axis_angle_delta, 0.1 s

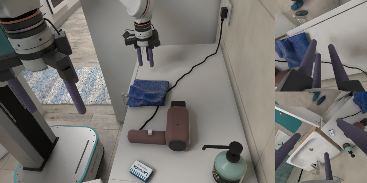R 566 -348 284, 0 0 -100, 0 100 0, 116. L 675 98 73, 0 0 -100, 16 99 0, 40. Camera 818 -636 563, -21 73 -65, 98 16 -13

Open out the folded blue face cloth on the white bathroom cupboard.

right position: -0.1 0.0 0.1; rotation: -0.19 -0.98 0.10 0.1
left position: 0.5 -4.9 -0.1; rotation: 0.19 -0.51 0.84 0.5; gripper: 3.9
